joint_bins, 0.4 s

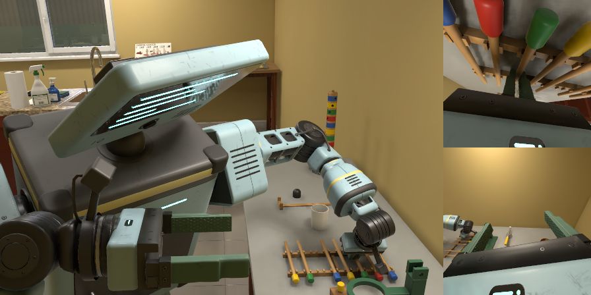R joints 83 27 -25 132 -118 65 11, 453 -39 487, 51 85 -7, 85 -49 19, 110. L joints -47 79 40 108 62 -94 -22, 192 624 21, -47 34 -82, -60 -80 1, 9. Torso joints 427. Base. Camera 747 -262 732, -75 56 -34, 61 79 -3

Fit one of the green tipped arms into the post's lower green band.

128 128 128 128 128 128 128 255 141 111 149 123 143 110 123 0 128 128 128 128
